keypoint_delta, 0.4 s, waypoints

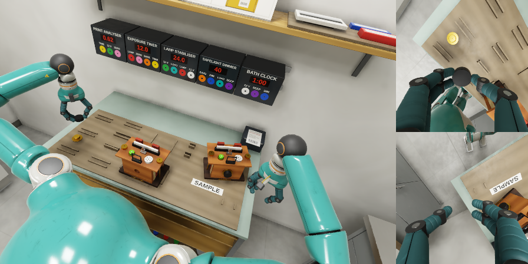R 298 597 364, 0 100 0, -68 0 74, 36, tips 0 -27 146, 12 26 147, -12 26 147. L -435 613 685, -1 100 -1, 90 2 44, 28, tips 0 24 145, 12 -21 146, -12 -21 146. Base. Camera 823, 9 68 73, 99 -13 0

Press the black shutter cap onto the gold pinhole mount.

R500500500503499497496499504t500500500i500500500m500500500 L442543528486499494513499507t500490497i500507497m500508498 B500500500
